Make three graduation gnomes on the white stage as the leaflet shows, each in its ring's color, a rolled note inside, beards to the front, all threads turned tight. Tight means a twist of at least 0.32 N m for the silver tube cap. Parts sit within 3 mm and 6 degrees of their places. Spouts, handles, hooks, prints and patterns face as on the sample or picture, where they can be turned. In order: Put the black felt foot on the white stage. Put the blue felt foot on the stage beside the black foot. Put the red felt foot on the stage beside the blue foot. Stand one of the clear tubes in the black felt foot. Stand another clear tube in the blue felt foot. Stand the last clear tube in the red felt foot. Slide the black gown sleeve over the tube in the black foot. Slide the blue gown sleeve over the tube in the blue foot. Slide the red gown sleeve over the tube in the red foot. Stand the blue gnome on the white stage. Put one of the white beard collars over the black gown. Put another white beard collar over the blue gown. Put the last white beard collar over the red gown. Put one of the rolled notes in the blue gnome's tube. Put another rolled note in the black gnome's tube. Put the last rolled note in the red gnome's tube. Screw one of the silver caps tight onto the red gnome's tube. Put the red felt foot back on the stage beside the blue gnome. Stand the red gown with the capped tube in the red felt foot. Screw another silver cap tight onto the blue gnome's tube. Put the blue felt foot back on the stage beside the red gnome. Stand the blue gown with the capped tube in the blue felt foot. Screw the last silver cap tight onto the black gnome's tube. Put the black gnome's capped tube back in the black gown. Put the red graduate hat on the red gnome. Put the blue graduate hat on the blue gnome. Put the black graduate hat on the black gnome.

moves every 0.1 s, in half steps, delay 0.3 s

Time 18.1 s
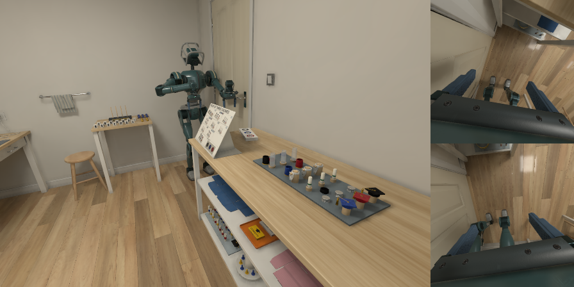C520 R449584715500600499414500448110e376538706 L531584707500600500414500449110e524557777

hold
E491500
E469500
E437500
E404499
E376499
E358499
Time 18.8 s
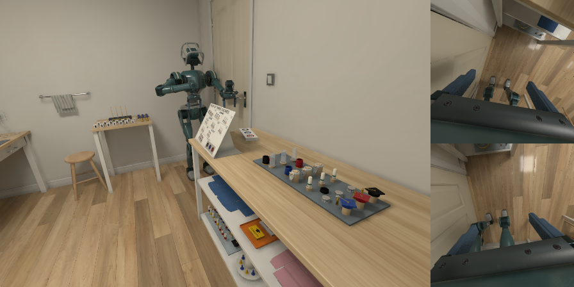C520 R449584715500600499414500448110e376538706 L531584707500600500414500449110e524557777

E353499
E360500
E379500
E409500
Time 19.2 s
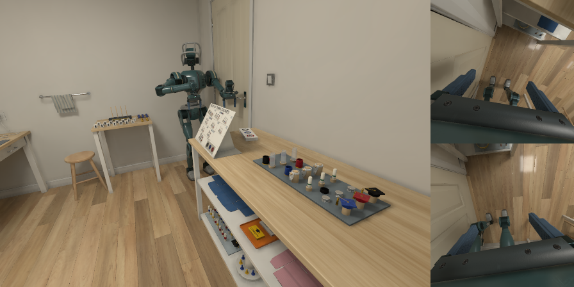C520 R449584715500600499414500448110e376538706 L531584707500600500414500449110e524557777

E445500
hold
hold
hold
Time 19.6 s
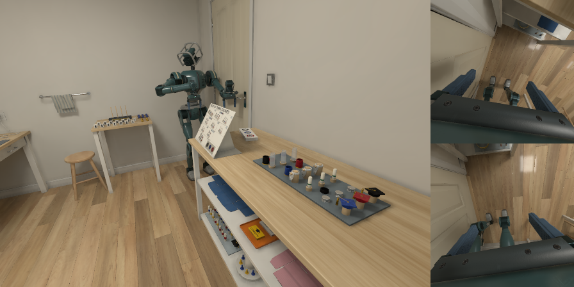C520 R449584715500600499414500448110e376538706 L531584707500600500414500449110e524557777

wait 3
E501500
E511499
E531499
E557498
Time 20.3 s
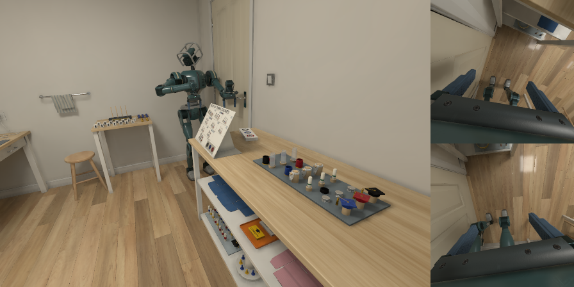C520 R449584715500600499414500448110e376538706 L531584707500600500414500449110e524557777

E585498
E611497
E634497
E652497
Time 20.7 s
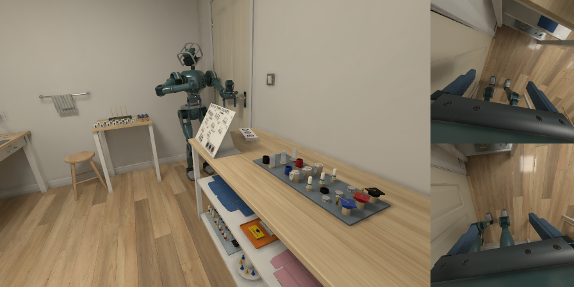C520 R449584715500600499414500448110e376538706 L531584707500600500414500449110e524557777

E665497
E673496
E677496
E674496
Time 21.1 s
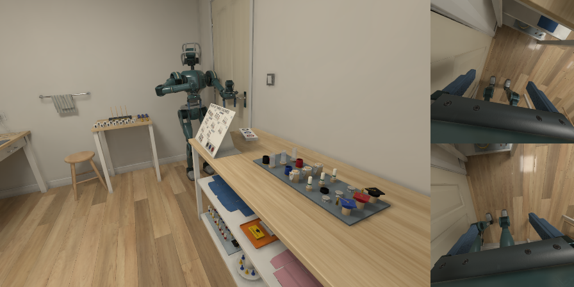C520 R449584715500600499414500448110e376538706 L531584707500600500414500449110e524557777

E665496
E651496
E632497
E608498
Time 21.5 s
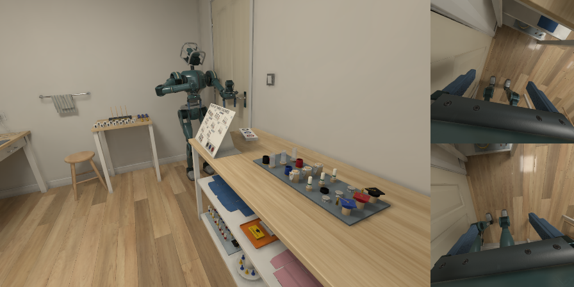C520 R449584715500600499414500448110e376538706 L531584707500600500414500449110e524557777

E581498
E552499
hold
hold
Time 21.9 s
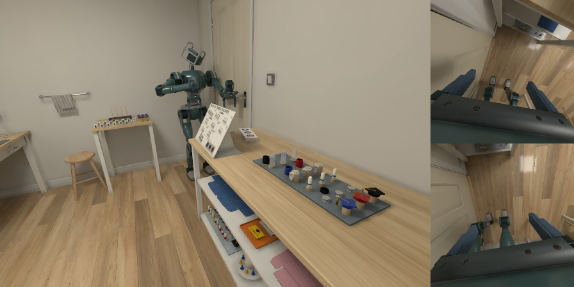C520 R449584715500600499414500448110e376538706 L531584707500600500414500449110e524557777

hold
hold
hold
hold
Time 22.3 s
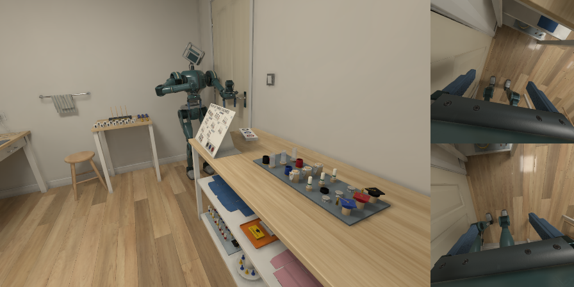C520 R449584715500600499414500448110e376538706 L531584707500600500414500449110e524557777

hold
B500498495
B501494484
B503487468
B504481453
B504476441
B504473433
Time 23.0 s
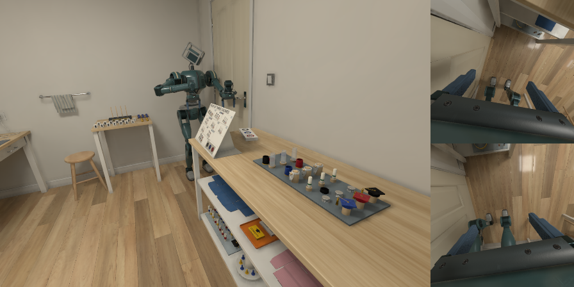C520 R445584714500600499413499451110e373538707 L527584704500600500413500451110e523557775

B504471429
B504472430
B504474435
B504478444
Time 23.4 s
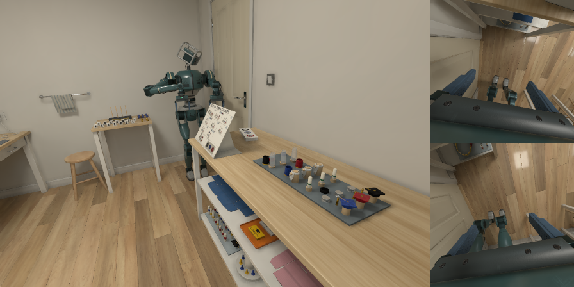C520 R417584707500600499405499467110e348538713 L496584683500600500405500468110e507557755

B503482456
B502489471
B501495487
B504500494
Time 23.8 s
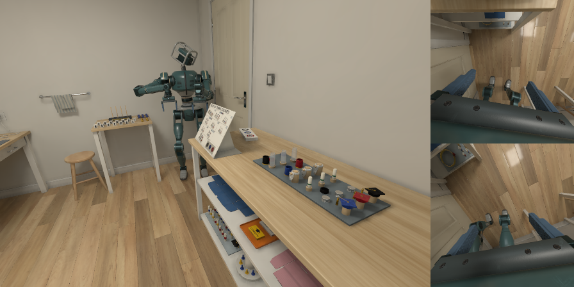C520 R388584706500600499401500485110e320538725 L462584668500600500401500485110e484557736

B510501491
B519500481
B528500472
B536499463
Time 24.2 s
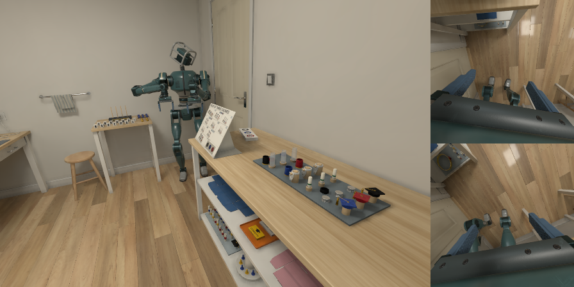C520 R382584706500600499401500490110e312538729 L454584665500600500401500490110e477557731

B543499456
B550499449
B556499443
B561498438
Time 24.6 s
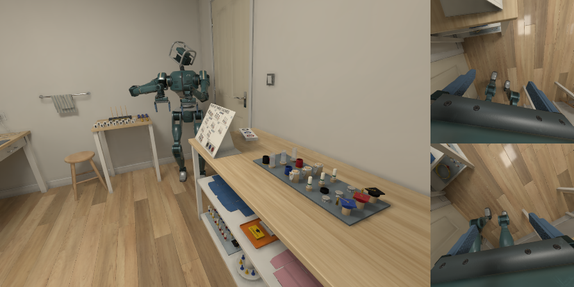C520 R375584697499600499400499499110e308538727 L442584649500600500400500499110e472557716

B565497434
B568497431
B570497428
B571497426
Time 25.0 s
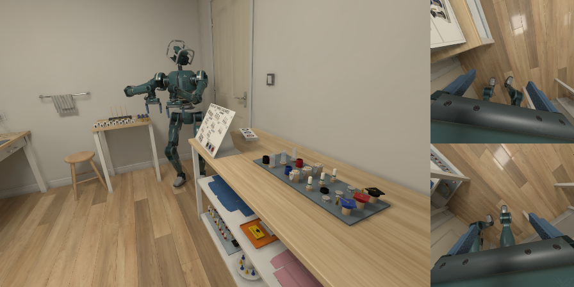C520 R358584681499600499401500516110e297538723 L416584622500600500401500516110e458557685

B572497426
B571497427
B569497429
B567497432
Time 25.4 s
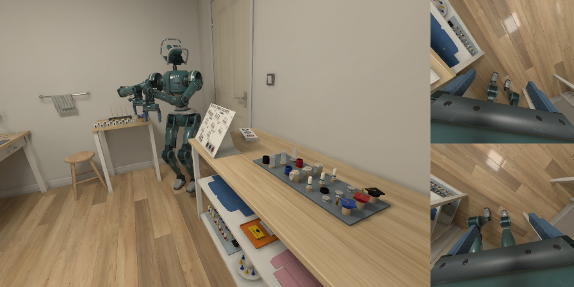C520 R333584667499600500407500537110e283538720 L377584597500600500407500537110e432557649

B563498435
B559498440
B553499446
B547499452
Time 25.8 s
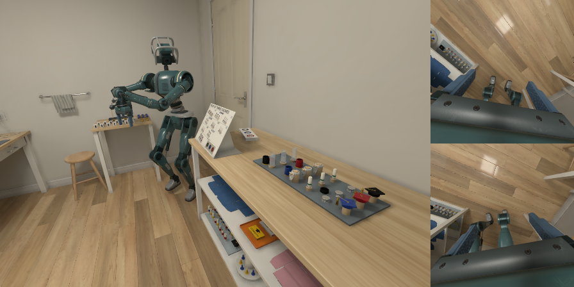C520 R306584658499600500417500555110e269538720 L335584580500600500417500556110e399557619

B539499459
B532500466
B525500474
B517500483
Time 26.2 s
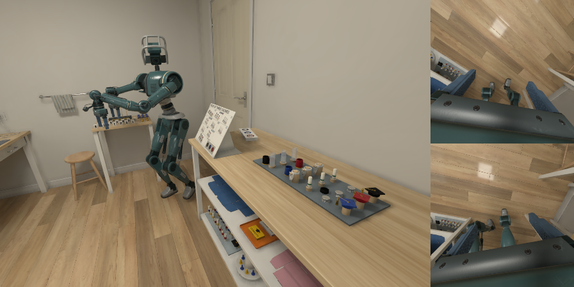C520 R286584655499600500426500568110e258538723 L302584573500600500427500568110e370557602

B508500492
B503501500
B504502505
B509503508
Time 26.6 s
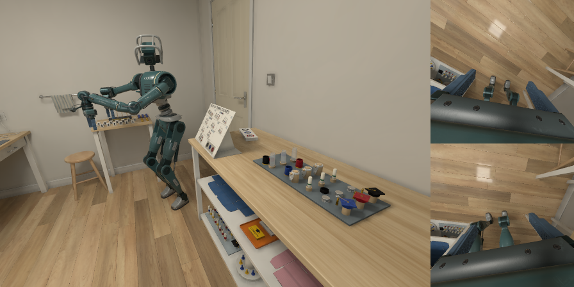C520 R276584655499600500431500573110e253538725 L287584572500600500431500573110e354557595

B514504512
B519505516
B523506519
B527507523
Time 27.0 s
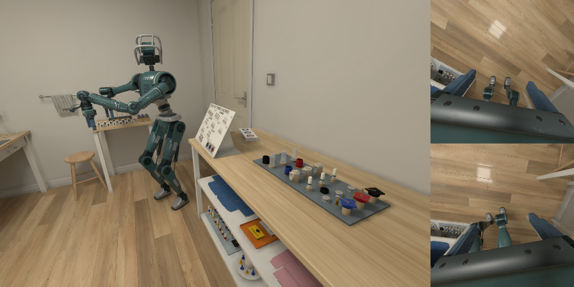C520 R276584651499600500430500571110e251538721 L288584569500600500430500572110e354557593

B531508527
B535510531
B539511534
B542513537
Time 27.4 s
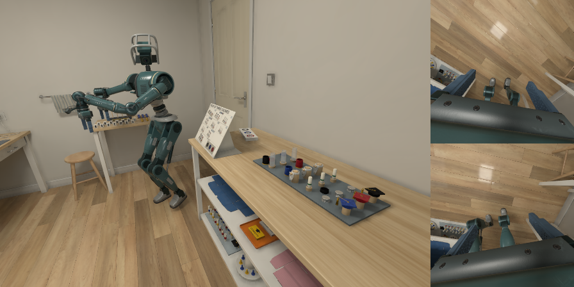C520 R273584636499600500426500567110e244538706 L290584555500600500426500567110e354557583

B545514540
B549515543
B553515546
B556517548
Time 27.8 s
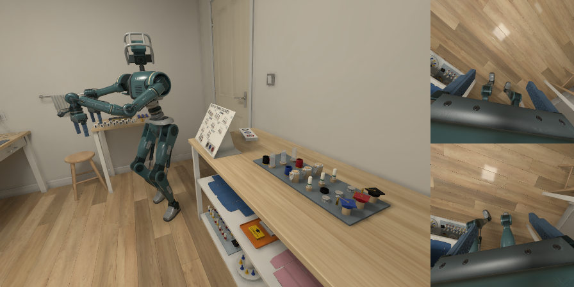C520 R270584610499600500419500559110e235538678 L295584531500600500419500559110e357557567

B558518551
B560519553
B563519556
B565520558
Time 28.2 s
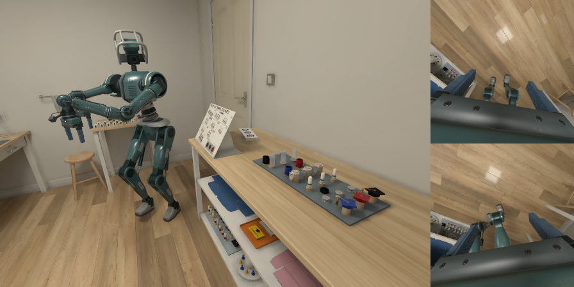C520 R271584575499600500412500547110e227538639 L307584500500600500412500547110e362557545

B567521559
B568522560
B570523561
B571523563
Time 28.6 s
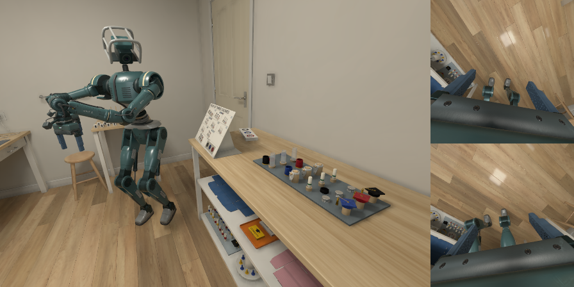C520 R278584533500600500405500532110e224538590 L326584466500600500405500532110e373557520

B572523564
B573523564
B573523564
B573523565
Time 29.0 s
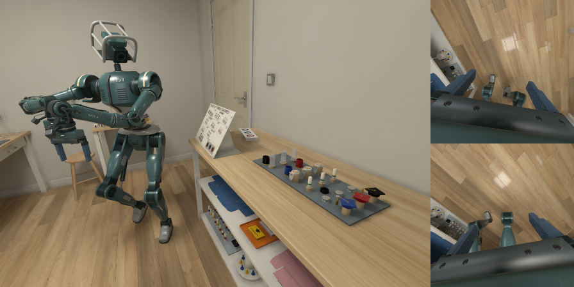C520 R294584490500600500401500514110e230538536 L354584432500600500401500514110e390557494

B573523565
B572524564
B571523563
B571523562
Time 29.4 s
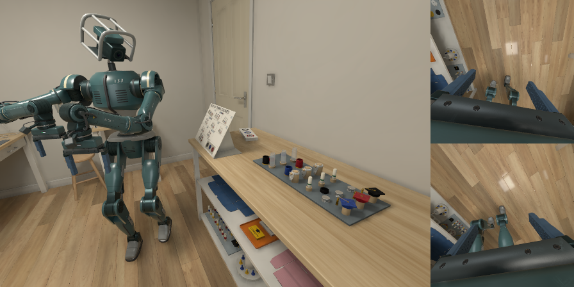C520 R319584448500600499400500494110e247538481 L388584403500600500400500495110e412557471

B570522561
B568521560
B566521559
B564520557
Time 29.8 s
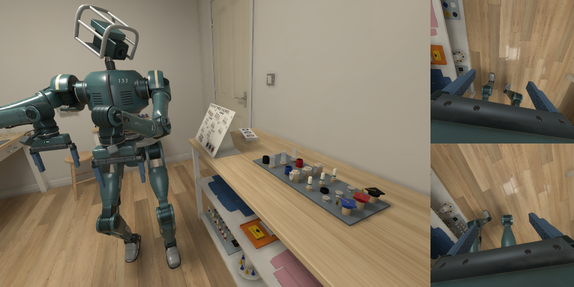C520 R351584413500600499403500476110e274538432 L427584382500600500403500476110e438557452

B562519555
B560518552
B557518550
B554517548
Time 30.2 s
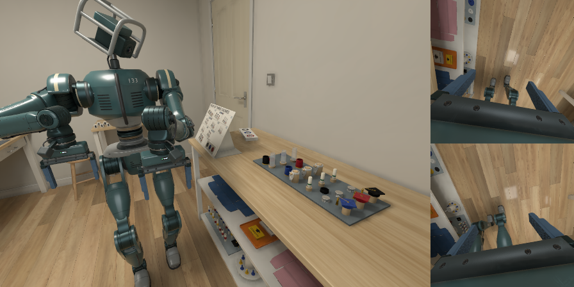C520 R385584386500600499409500459110e307538391 L466584369500600500409500460110e464557440

B551515545
B548514542
B545513539
B541512536
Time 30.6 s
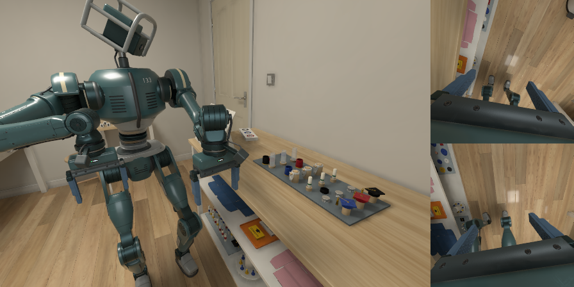C520 R418584369500600499416499446110e341538361 L501584363500600500416500446110e489557433

B537511532
B533509529
B529508526
B525507522
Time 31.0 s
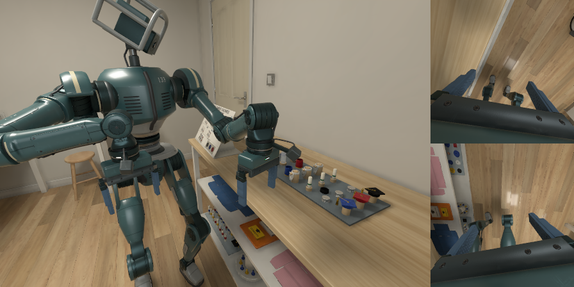C520 R445584358500600499422499437110e370538341 L527584362500600500422500437110e508557431

B521506518
B517504514
B512503511
B507502507
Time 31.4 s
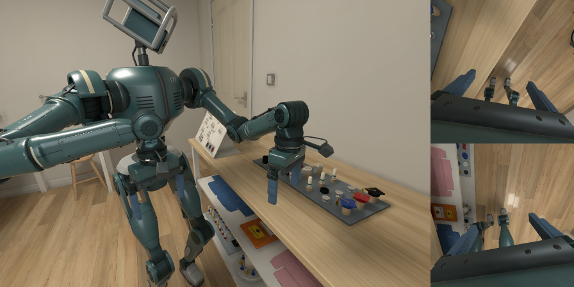C520 R462584353500600499427499431110e391538330 L545584363500600500427500432110e522557430

hold
hold
hold
hold
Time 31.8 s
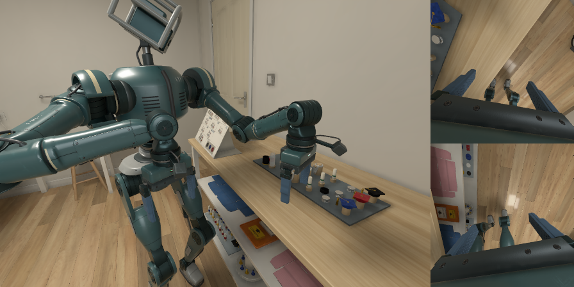C520 R469584352500600499429499429110e400538326 L551584364500600500429500430110e527557430

hold
hold
L502498498
L509492497496498497500
L517482495495494495500
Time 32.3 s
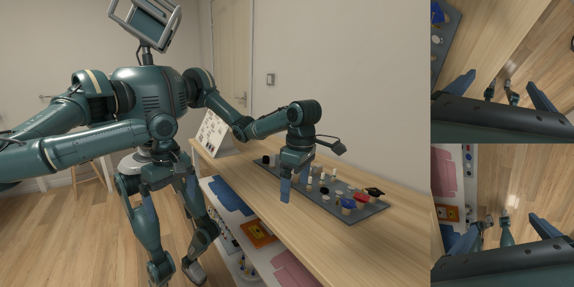C520 R469584352500600499429500429110e400538326 L551584364500600500429500430110e527557430

L530472493491492494500e501492494
L540462491487490492500e497490491
L548454490486486489500e499486492
L558444492484482487500e503480492
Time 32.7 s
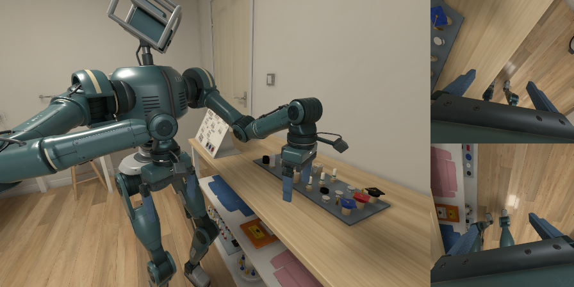C520 R469584352500600499429500429110e400538326 L553582364502600498430500428110e528556430

L567436497480478484500e504480490
L577428503479476482500e504478490
L583422510479474482500e502476488
L588420521481470482500e502472486
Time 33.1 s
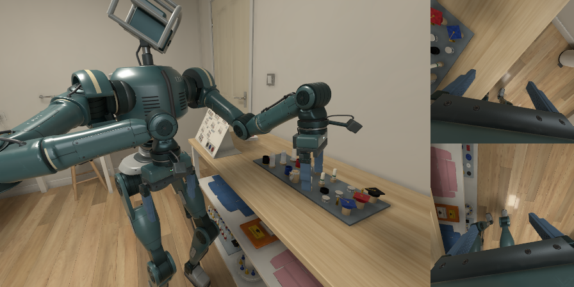C520 R469584352500600499429500429110e400538326 L563573362509599488438497422110e528553428

L592420534481466482500e504470489
L593420547481464482500e502468488
L595426561482462485500e500468488
L591434573484460487500e498468487
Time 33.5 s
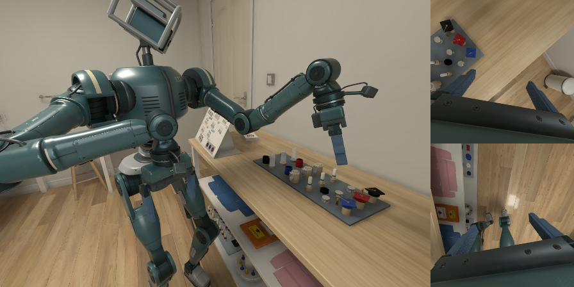C520 R469584352500600499429500429110e400538326 L580557364525594477453490412110e529548426

L587446584488460490500e500464488
L579458595491460492500e498462487
L567474603495458495500e498468489
L557490607500458500500e496464489
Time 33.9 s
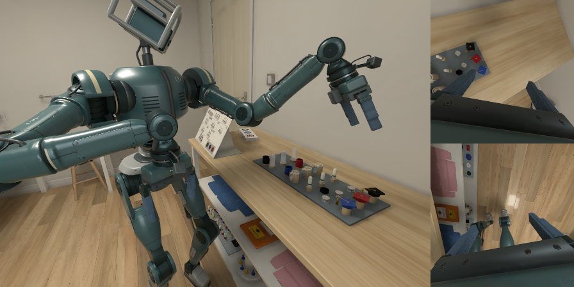C520 R469584352500600499429500429110e400538326 L600541376541587474478482404110e529540424

L544506607503462505500e496462489
L531520603507466509500e497462491
L518536594508472512500e495466491
L506548582509478516500e497468493
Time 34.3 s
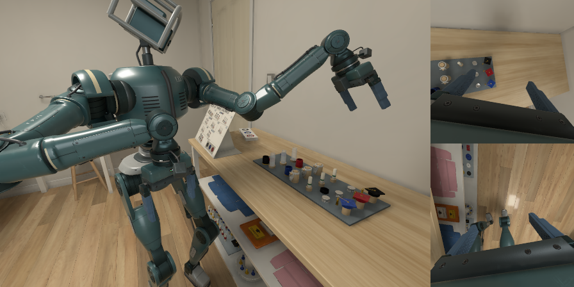C520 R469584352500600499429500429110e400538326 L615535397550585484506477403110e529533421

L496560568511484520500e501468496
L489566553510490524500e500468498
L484568536510498526500e504472501
Re500498500 L480566521508504526500e504474503
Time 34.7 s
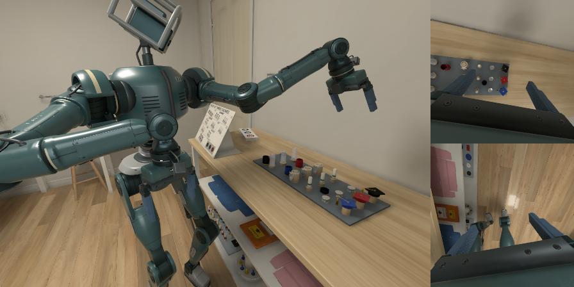C520 R469584352500600499429500429110e400538326 L620542417544590498528484405110e528525420

L476564508504508523500e504474503
L474560496502512523500e507476505
L474554487500514522500e507478507
L474546483499514518500e505482505
